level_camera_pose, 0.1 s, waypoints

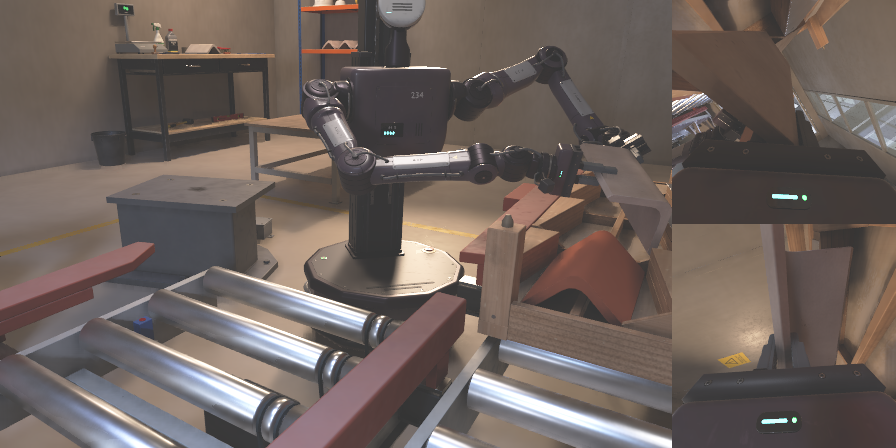R 613 263 1162, 98 9 -19, -5 98 21, 18. L 713 254 1264, -29 8 -95, 75 -60 -28, 31. Camera 919, 0 31 95, 100 0 0
R653566541598509481495598521018 L678564566471508405575440472031

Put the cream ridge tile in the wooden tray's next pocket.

R653568541598508481496598519000 L679565566472505404576440475000
